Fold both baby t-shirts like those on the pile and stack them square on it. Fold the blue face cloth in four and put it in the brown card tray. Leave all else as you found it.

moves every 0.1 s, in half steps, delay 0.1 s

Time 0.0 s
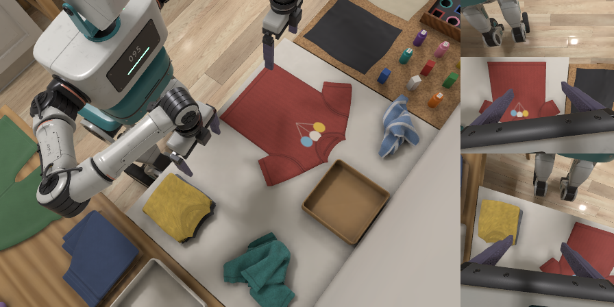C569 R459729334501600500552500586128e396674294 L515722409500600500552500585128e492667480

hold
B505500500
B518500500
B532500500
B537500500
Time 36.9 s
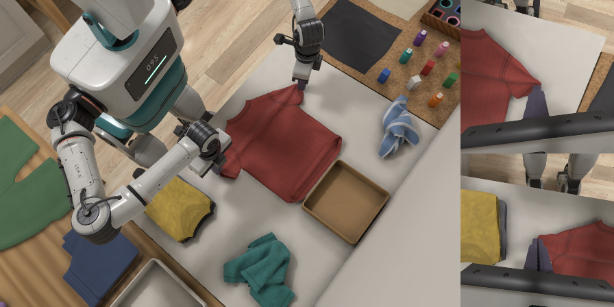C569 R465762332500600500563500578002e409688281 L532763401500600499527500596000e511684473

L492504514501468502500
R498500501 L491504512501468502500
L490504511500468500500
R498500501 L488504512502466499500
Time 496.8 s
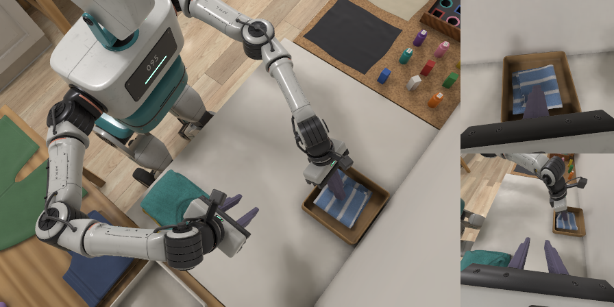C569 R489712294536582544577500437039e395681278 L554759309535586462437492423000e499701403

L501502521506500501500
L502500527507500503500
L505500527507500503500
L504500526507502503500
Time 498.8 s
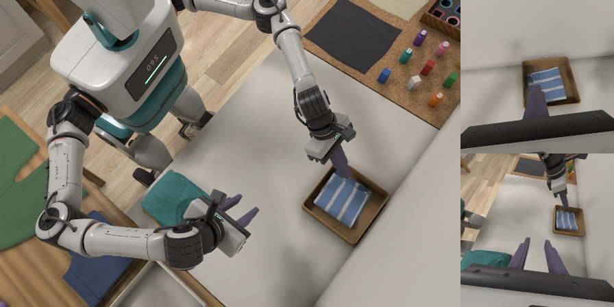C569 R489712294536582544577500437039e395681278 L555741319539583460437493423000e508693417

L502500499500500500500
hold
R500498500500500500508 L499496503500500500513
R494496499 L493476511502500499500
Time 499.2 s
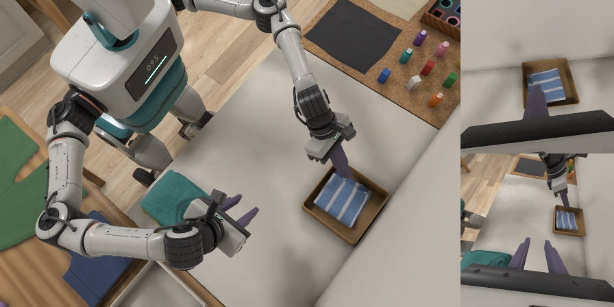C569 R489712294536582544577500437039e395681278 L555741319539583460437493423000e508692418

R491492496500500500514 L485454521506500499527
R488488496 L481446526506500499500
R488488496500500500521 L480450529506500499536
R486488497 L481456533507500500500
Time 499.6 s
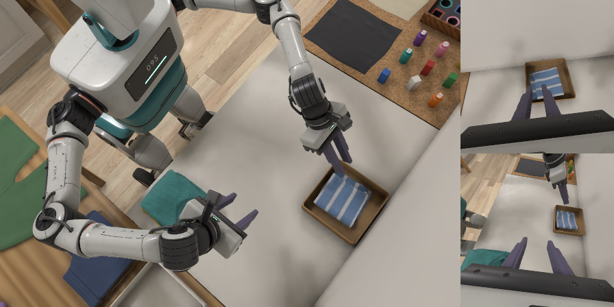C569 R487710293536582544577500437060e394681277 L552731324541584463437496423036e508687420

R483488496500500500511 L479458534507500500515
R483488496497500502500 L478464537506500501500e502468527
R483490496493500507511 L477470538505500504514
R483490496491500508500 L477472543505500504500
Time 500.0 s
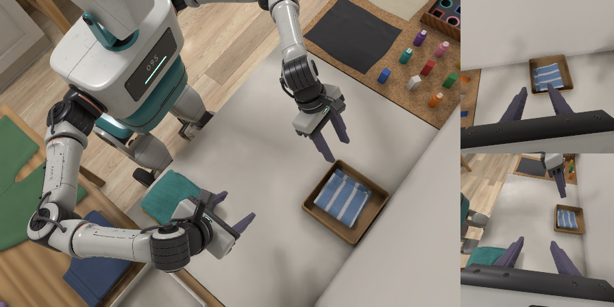C569 R484708292536583543577500437081e391680277 L547723332540585467437500423065e509681426

R481490495491500508510 L475472546505500504514
R479488497491500508500 L473474547503500505500
R479488497491500508511 L472474550503500505514
R479490497491500508500 L472478553505500504500
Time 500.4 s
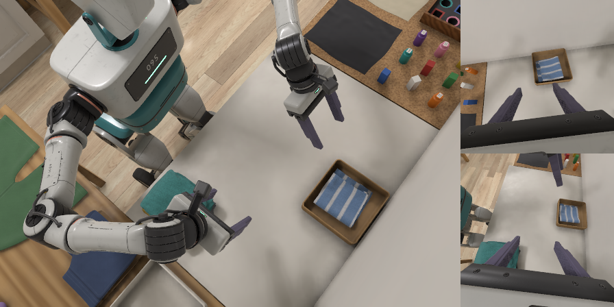C569 R479705291530588537577500437102e391676278 L542717342538587469437500423093e510677434

R477488498493500507511 L470480554505500504514
R475488497493500507500 L469482557503500505500
R475490497490500506511 L467486560504500507514
R475490497491500508500 L466490563506500506500
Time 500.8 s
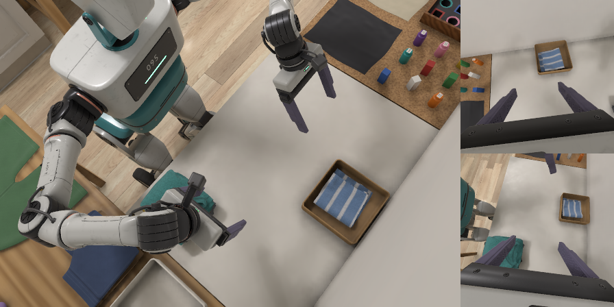C569 R475703291526591532577500436114e390674279 L536713352536589471437500423111e511674444

R475490497493500507500 L469494559505500504500
R485494498 L481496538
R494498499497500502500 L494498513
hold
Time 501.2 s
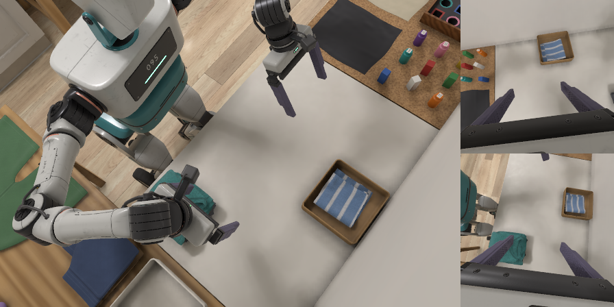C569 R470701290522594527577500436125e388672279 L529711365533590473437500423125e511674454

hold
hold
hold
hold
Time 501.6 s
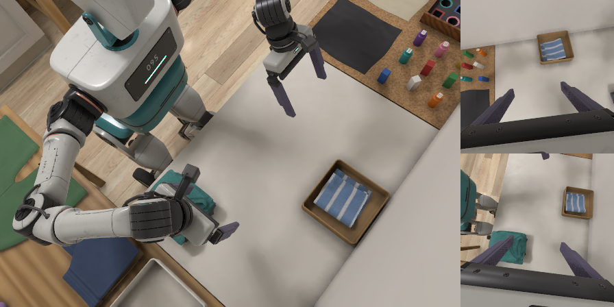C569 R470701290522594526577500436125e389671280 L529711364533591473437500423125e511674453

hold
hold
hold
hold
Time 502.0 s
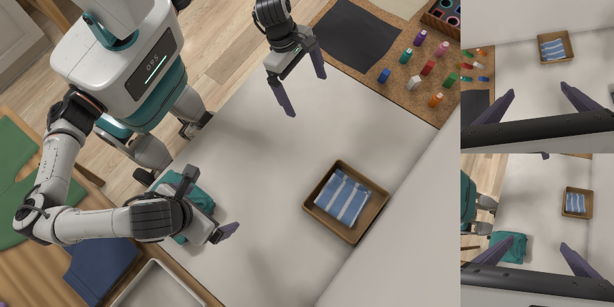C569 R470701290522594526577500436125e389671280 L529711364533591473437500423125e511674453

done
